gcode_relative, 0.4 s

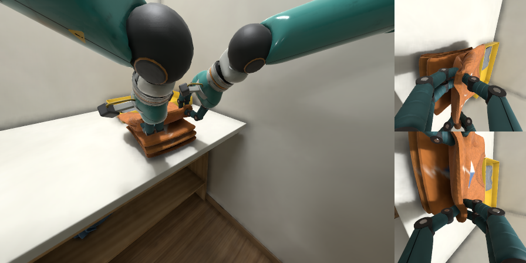R 573 -132 914, 68 31 -66, 63 20 75, 2, tips 0 -8 142, 12 10 145, -12 10 145. L 539 -13 913, 74 16 -65, 62 21 75, 2, tips 0 9 144, 12 -10 145, -12 -10 145. Base. Head -20 30. Camera 193 -31 1060, 81 -29 -50, -34 -94 0

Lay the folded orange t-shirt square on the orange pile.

T1 G91 G1 X-4.6 Y-1.7 Z-18.4 A0.4 B-0.9 C0.0 S0.0
T2 G91 G1 X-4.9 Y-1.8 Z-17.6 A0.4 B-0.9 C0.0 S0.0
